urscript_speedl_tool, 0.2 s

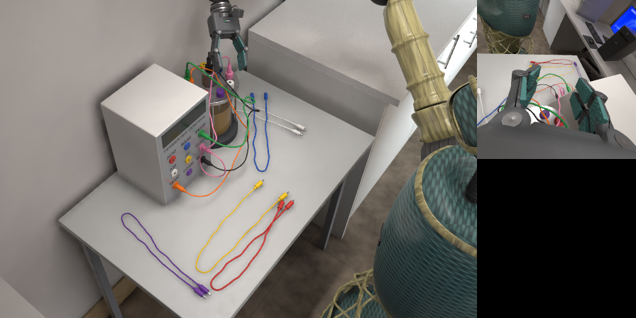R -5 936 1149, 18 57 -80, -92 -19 -34, 66. Base. Camera 1283, 1 76 65, 100 -2 0

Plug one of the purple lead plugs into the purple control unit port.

speedl(in_tool([0.051, 0.036, 0.200, 1.11, -0.12, -0.92]), a=5)
rq_move(105)
set_base([0.000, 0.000, 0.00])
